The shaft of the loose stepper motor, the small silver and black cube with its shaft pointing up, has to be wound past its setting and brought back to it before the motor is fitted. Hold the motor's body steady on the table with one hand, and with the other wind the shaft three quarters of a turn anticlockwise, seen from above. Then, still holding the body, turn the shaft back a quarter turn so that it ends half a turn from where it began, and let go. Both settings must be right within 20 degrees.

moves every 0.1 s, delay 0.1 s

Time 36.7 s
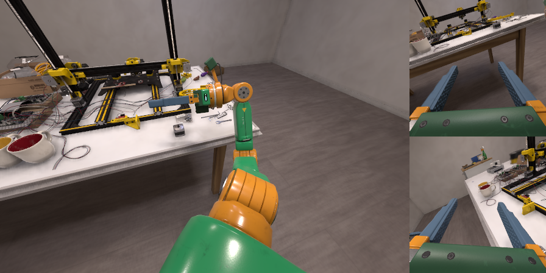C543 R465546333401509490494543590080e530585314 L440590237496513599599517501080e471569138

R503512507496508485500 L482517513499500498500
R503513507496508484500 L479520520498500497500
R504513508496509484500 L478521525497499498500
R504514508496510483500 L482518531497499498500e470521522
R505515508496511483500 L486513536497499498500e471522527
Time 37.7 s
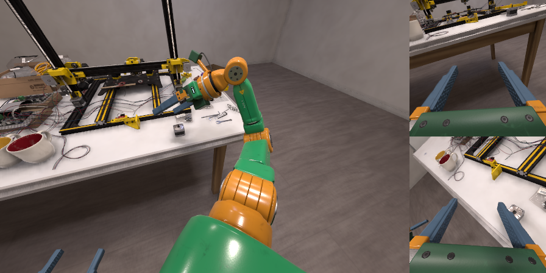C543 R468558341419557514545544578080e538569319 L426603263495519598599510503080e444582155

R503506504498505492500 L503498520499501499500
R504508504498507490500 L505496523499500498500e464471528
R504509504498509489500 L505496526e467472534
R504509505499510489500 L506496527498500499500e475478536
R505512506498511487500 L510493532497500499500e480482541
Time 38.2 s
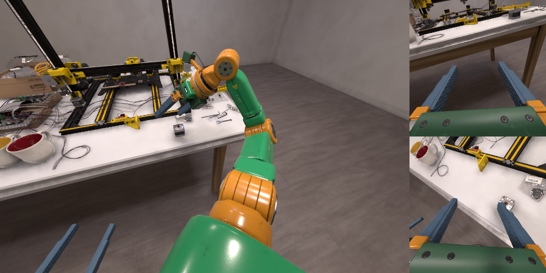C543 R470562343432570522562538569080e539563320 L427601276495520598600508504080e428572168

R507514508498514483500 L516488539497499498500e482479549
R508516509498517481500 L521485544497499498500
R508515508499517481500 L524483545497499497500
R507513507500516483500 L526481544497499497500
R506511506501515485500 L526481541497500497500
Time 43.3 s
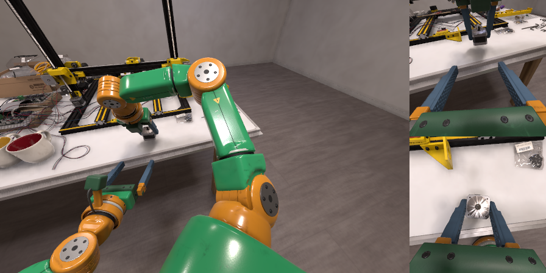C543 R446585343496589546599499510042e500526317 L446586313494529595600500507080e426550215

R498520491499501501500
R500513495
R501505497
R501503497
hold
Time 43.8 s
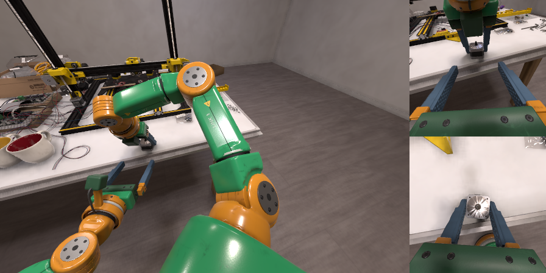C543 R444593339497589546600500507042e496528316 L446586313494529595600500507080e426550215

hold
R500502499500500500520
R500499499500500500538
R501490495499500500500
R501482491498501500500
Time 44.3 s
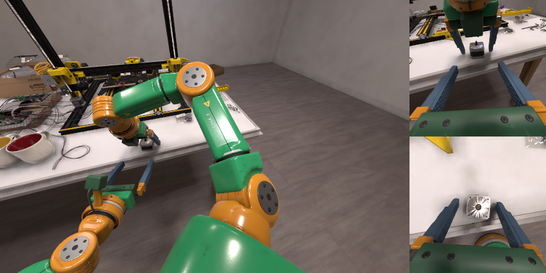C543 R444592338497589545600500507079e496528316 L446586313494529595600500507080e426550215

R501483490493505502500
R501488492488511504500 L500500500500500500488
R501491495487521508500 L499501510
R501492496487531510500 L499503521
R501492497487538510500e496504501 L499505530
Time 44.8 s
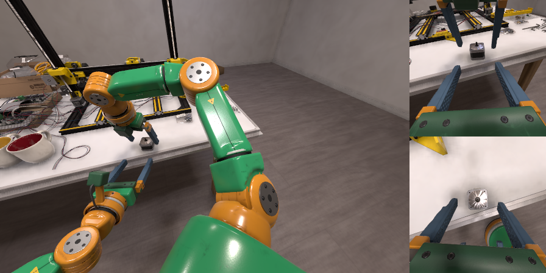C543 R445585335498595530598507484080e498526316 L446587316494529595600500507068e427551216

R501492498487540509500 L498507535
R501493500488540507500 L497507536
R500494502488539505500 L498507533
R500495503489537503500 L498506527
R501496503491535502500 L499505521
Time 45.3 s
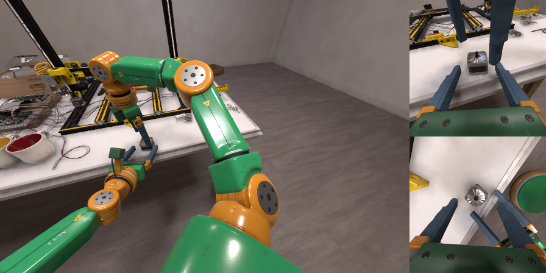C543 R445582335498600507561507421080e495527315 L444591334494530595600500506068e437555229

R501497504495532501500 L500504515
R501498505499528500500e491506498 L500502510501499500460
R501499502500517500500e495506500 L500501504501499500460e508509504
L500500500500500500460e503507502
L500499499500500500460
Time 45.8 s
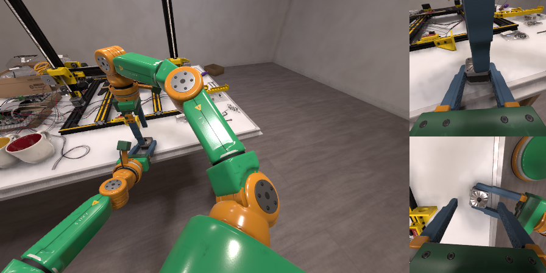C543 R444581337499600501520501402080e491529314 L444592341493529595600500507042e444560235

L500500499500500500490
L501501499500500500490
L501502498500500500490
hold
hold
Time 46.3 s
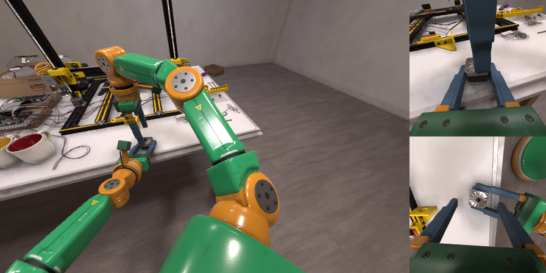C543 R444581337499600501520501402080e491530314 L443593341493529595600500507042e445561235

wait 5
R501499498
hold
hold
hold
R499507497501500501460
R497514496502500501460
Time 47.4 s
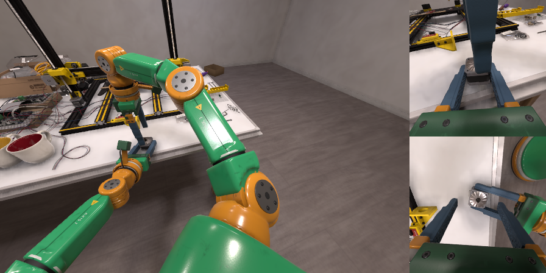C543 R444581337499600501520501402080e491530314 L443593341493529595600500507042e445561235

R498515497501500501460
R499512499500500501469
R500508499
hold
R501501499
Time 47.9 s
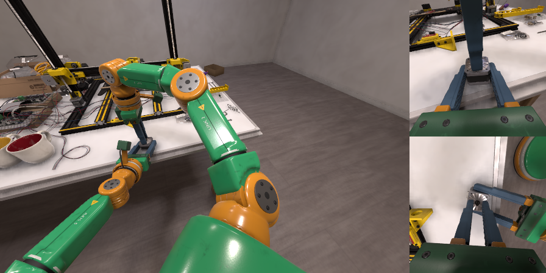C543 R443587336497600502520503402017e493531316 L443593341493529595600500507042e444561235

hold
R500500499500500500483
R500500499
hold
hold
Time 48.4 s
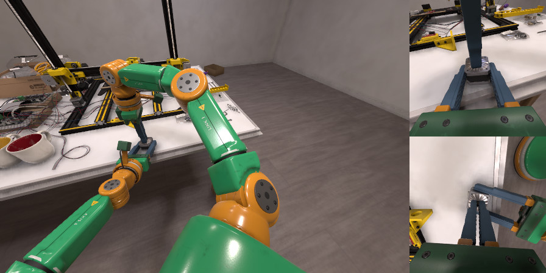C543 R443587336497600502520503402004e493531316 L443593341493529595600500507042e444561235

hold
hold
R500500498501488499500
R500500498501475499500
R500500498502462499500
R500500498502452499500
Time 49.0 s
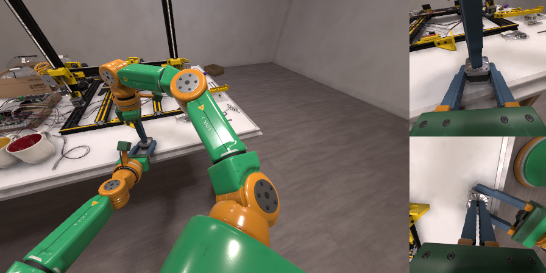C543 R443587336498600502536503407004e493531316 L443593341493529596600500507042e444561235

R500500499502447499500e500505503
R500500499502446499500
R500500499502447499500
R499500499502447499500
R499500499502447499500
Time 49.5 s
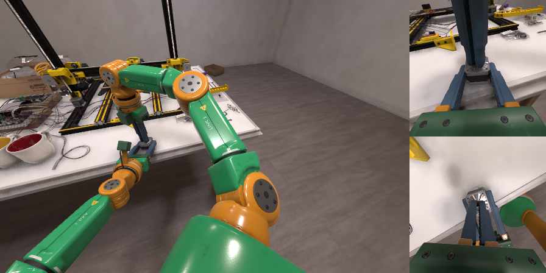C543 R444587336498600502596503473004e493532317 L443593341493529595600500507042e444561235

R499500499502446499500e499506503
R499500499501447499500
R499500499501447499500
R499500499501447499500
R498500499501447499500
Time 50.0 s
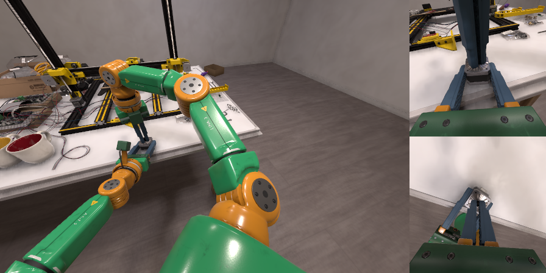C543 R444587336498600503577500564004e493534318 L443593341493529595600500507042e444561235

R498500499501447499500
R499500499502446499500 L502502499
R499500499502446499500
R499500498501447498500
R499500498501447498500
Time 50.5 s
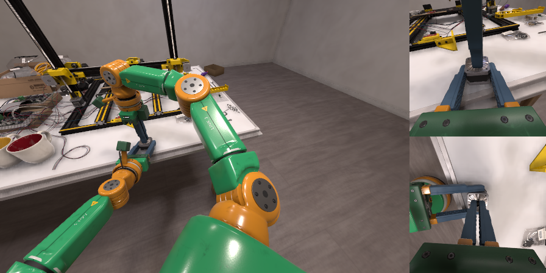C543 R444587337497600503491497600004e493534318 L443593341493529596600500508042e444561235

R499500498502446499500
R499500497501446499500
R499500497501447499500
R499500497501447499500
R499500497501448499500
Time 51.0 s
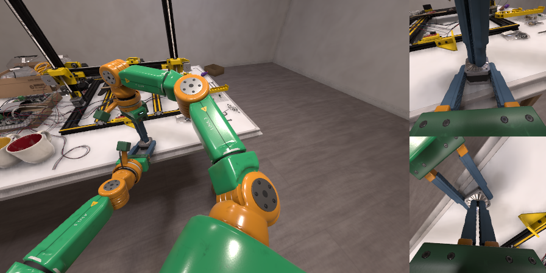C543 R444587337498600503413497549004e493534318 L443593341493529596600500507042e444561235

R500500497501456499500
R500500497500467499500
R500500497500482499500
R500500497500493500500
hold
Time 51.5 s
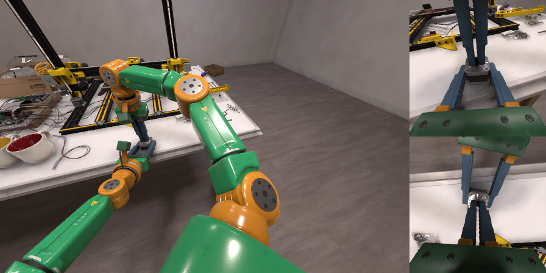C543 R444587337498600503401498483004e493534318 L443593341493529595600500507042e444561235

hold
R500500497499512501500
R500500497498525501500
R500500497498537502500
R500500497498546502500
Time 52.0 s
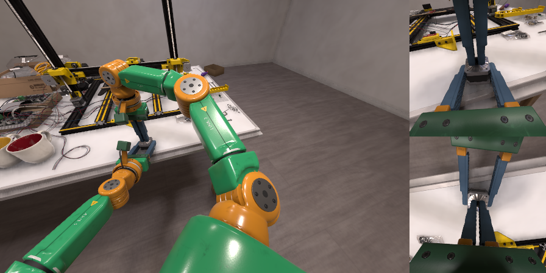C543 R444587337498600503400498498004e493534317 L443593341493529595600500507042e444561235

R500500497498551503500
R500500497498552503500
R500500497498552502500
R499500497499551502500
R499500497499543502500
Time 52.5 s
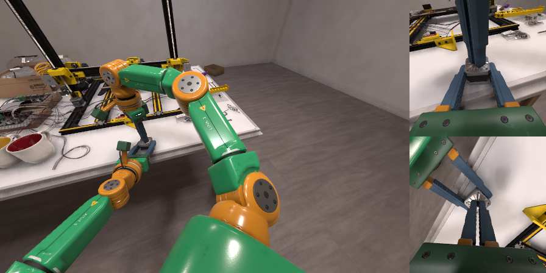C543 R444587337498600503434497575004e493532317 L443593341493529595600500507042e444561235

R499500498499532502500
R499500498499518502500
R499500498500508501500
hold
hold
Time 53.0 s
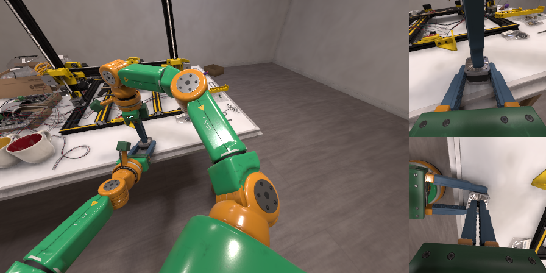C543 R444587337498600502476497597004e493531316 L443593341493529596600500507042e444561235

R499500498500500501516 L502501499
L502500499
R500499499
R501496499500502500500 L502499499500500500520
R501492498500507500500
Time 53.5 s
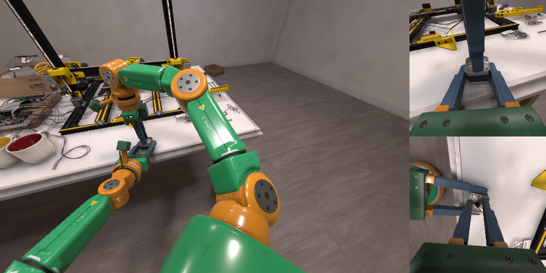C543 R444587336497600502476497597020e493531316 L443593341493529595600500507042e444561235

R501488497500514501540
R501487496500526501540e498498498
R501489496500537501539 L500499496
R501492495502542502500 L501495484
R500494494505541503500 L502489468500500500518
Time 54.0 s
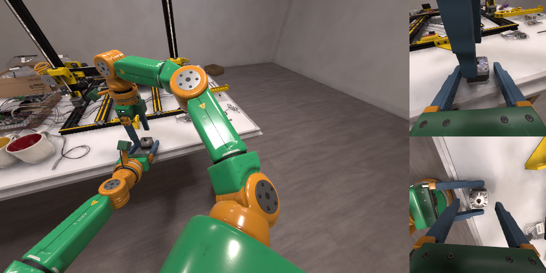C543 R444582335498600503512497599079e493529315 L444593341493529595600500507062e444560234

R500496493509540504500 L503481455
R500498493512539506500 L503476450
R501501494514539508500e507493499 L503473454e475479466
R501502495514539510500e503498500 L503473460
R500503496512538512500e500500500 L503476469
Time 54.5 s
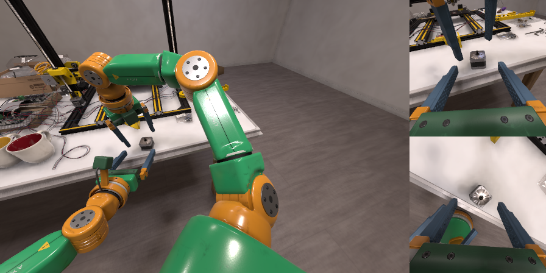C543 R444580333497597523576487564080e497523313 L445583320493529595600500507080e428551219

R500503495511534512500e497501500 L502480477
R500503495510529512500e496503501 L501488487
R500502496508523510500
R501501498505514506500
R501500499
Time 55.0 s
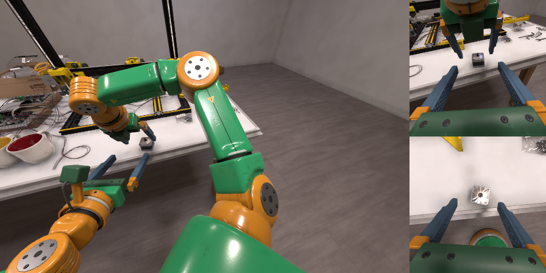C543 R444582332496590544599499511080e496523313 L446574310493529595600500507080e425544211

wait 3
L500500498
hold
L500500498
hold
hold
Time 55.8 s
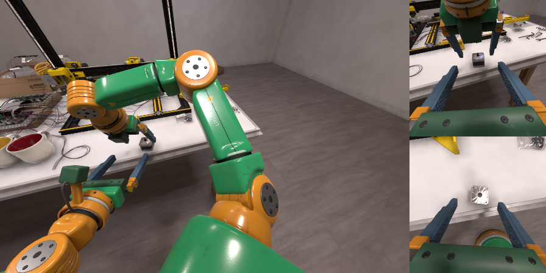C543 R444582332497589546600500506080e496523313 L446575310493529595600500507080e425544211

R502509505500500500484
R503518510500499500500
R503521512
R502519511
R501515508
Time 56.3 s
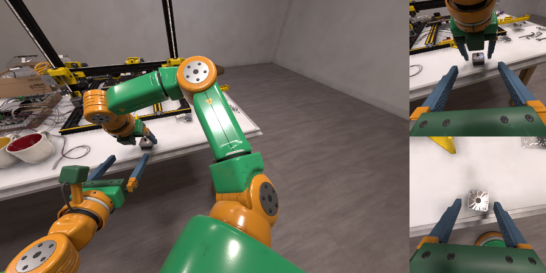C543 R444589336497589546600500507064e497525315 L446575310493529595600500507080e425544210

R501510505
R500505502
R500501499
hold
R501499499500500500460
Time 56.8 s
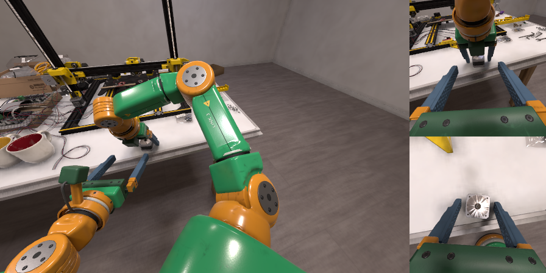C543 R444593338496589546600500507064e496528316 L446575310493529595600500507080e425544210

R501500499500500500460
R500500499500500500460
R500500499500500500490
R500500499500500500490
R500500499500500500490
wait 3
R501500499
hold
hold
R502491502
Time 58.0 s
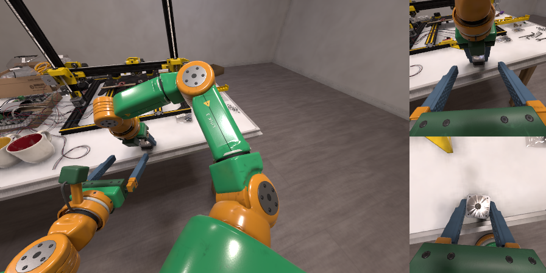C543 R444593338496589546600500507042e496528316 L446575310493529595600500507080e425544211

R503482507500498500500
R507479519500495500500
R513482530500492500500
R517488541501490500500e524511512
R519494548502489500500
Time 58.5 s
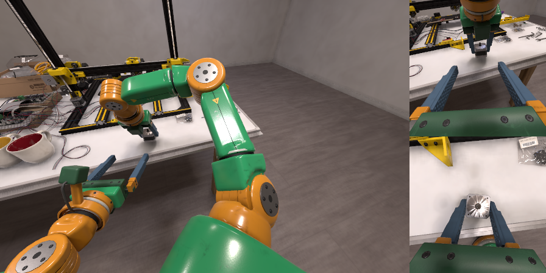C543 R447586346493590544599501514042e503527318 L446575310493529595600500507080e425544210

R519500546502489500500
R516504539502490500500
R511512525502494499500 L500499498
R507520513502497499500
R503519505
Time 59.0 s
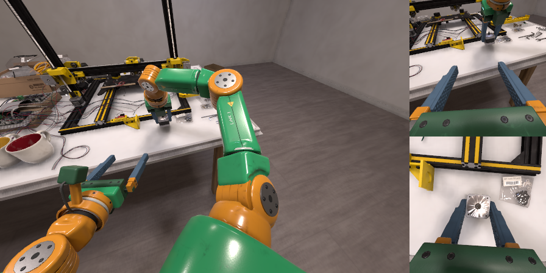C543 R455588367486589542595501531042e511533322 L446574310493529595600500507080e425544210

R502513502
R501505500
hold
R501504499
hold
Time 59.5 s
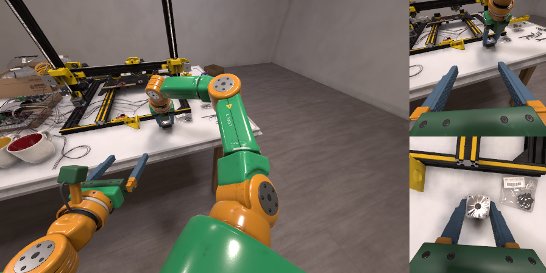C543 R455593370485589543595501532042e511536324 L446574310493529595600500507080e424544211

R501504499500499500520
R501502499
R501498499500500500500
R502484493
R504471485500500500518
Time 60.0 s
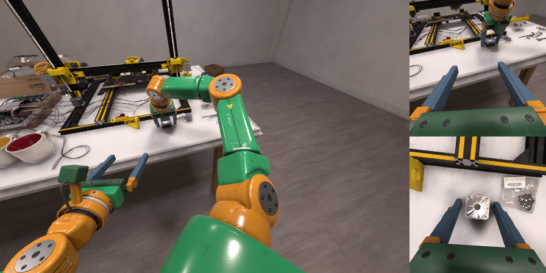C543 R455593369485589543595501532062e512536323 L446574310493529595600500507080e425544210

R506462480
R506457479
R506458481e504488495
R506461482
R505468485
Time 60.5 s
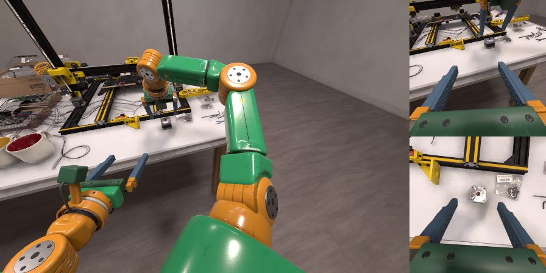C543 R458574361484589543595501532080e516529321 L446574310493529595600500507080e425544210

R503475489
R502486493
hold
hold
hold
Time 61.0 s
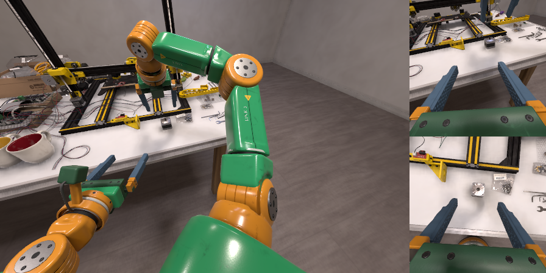C543 R460564356485589543595500532080e517525319 L446574310493529595600500507080e425544210

R501499499
hold
hold
hold
hold
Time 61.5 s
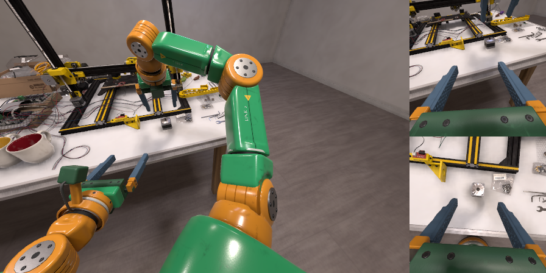C543 R460564356485589543595500532080e517525319 L446574310493529595600500507080e425544210

hold
hold
hold
hold
hold
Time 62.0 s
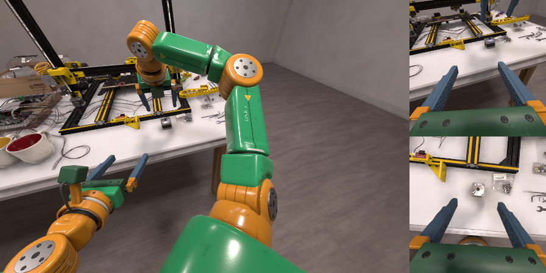C543 R460564356485589543595500532080e517525319 L446574310493529595600500507080e425544210

done
